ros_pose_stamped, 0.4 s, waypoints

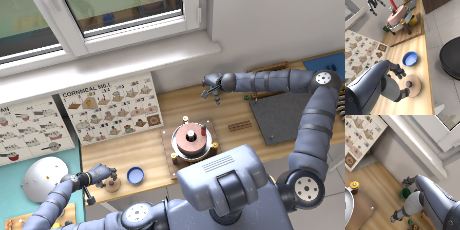R 597 -128 208, -1 0 -100, 96 26 -1, 92, tips 15 -7 125, 24 101 125, 6 100 125, -10 40 66, -21 39 60. L 357 406 66, 0 0 -100, -52 86 0, 33, tips 15 -23 124, 24 -71 125, 7 -71 125, -10 -40 66, -22 -39 59. Base. Camera -73 90 1307, 48 -2 -88, -21 -97 -9
right_pose: {position: {x: 0.5973, y: -0.1280, z: 0.2085}, orientation: {x: -0.607, y: -0.794, z: 0.001, w: 0.004}}
right_gripper: {position: 0.0919}
right_thumb: {thumb_x: 0.0152, thumb_y: -0.0067, thumb_z: 0.1247}
right_index: {index_x: 0.0240, index_y: 0.1005, index_z: 0.1252}
right_middle: {middle_x: 0.0061, middle_y: 0.0998, middle_z: 0.1254}
right_ring: {ring_x: -0.0100, ring_y: 0.0404, ring_z: 0.0662}
right_little: {little_x: -0.0215, little_y: 0.0386, little_z: 0.0596}
left_pose: {position: {x: 0.3569, y: 0.4057, z: 0.0661}, orientation: {x: -0.269, y: 0.963, z: -0.001, w: 0.002}}
left_gripper: {position: 0.0329}
left_thumb: {thumb_x: 0.0148, thumb_y: -0.0230, thumb_z: 0.1238}
left_index: {index_x: 0.0239, index_y: -0.0706, index_z: 0.1254}
left_middle: {middle_x: 0.0066, middle_y: -0.0711, middle_z: 0.1252}
left_ring: {ring_x: -0.0100, ring_y: -0.0401, ring_z: 0.0661}
left_little: {little_x: -0.0216, little_y: -0.0392, little_z: 0.0594}
base: {forward: 0.0000, left: 0.0000, turn_left: 0.000}

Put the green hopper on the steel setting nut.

right_pose: {position: {x: 0.6766, y: -0.1676, z: 0.1495}, orientation: {x: -0.769, y: -0.639, z: 0.000, w: 0.002}}
right_gripper: {position: 0.0915}
right_thumb: {thumb_x: 0.0152, thumb_y: -0.0068, thumb_z: 0.1249}
right_index: {index_x: 0.0239, index_y: 0.1003, index_z: 0.1255}
right_middle: {middle_x: 0.0060, middle_y: 0.0993, middle_z: 0.1253}
right_ring: {ring_x: -0.0100, ring_y: 0.0402, ring_z: 0.0655}
right_little: {little_x: -0.0210, little_y: 0.0391, little_z: 0.0592}
left_pose: {position: {x: 0.3570, y: 0.4057, z: 0.0659}, orientation: {x: -0.269, y: 0.963, z: -0.001, w: 0.001}}
left_thumb: {thumb_x: 0.0149, thumb_y: -0.0228, thumb_z: 0.1238}
left_index: {index_x: 0.0238, index_y: -0.0706, index_z: 0.1254}
left_middle: {middle_x: 0.0065, middle_y: -0.0711, middle_z: 0.1251}
left_ring: {ring_x: -0.0101, ring_y: -0.0401, ring_z: 0.0663}
left_little: {little_x: -0.0214, little_y: -0.0392, little_z: 0.0594}
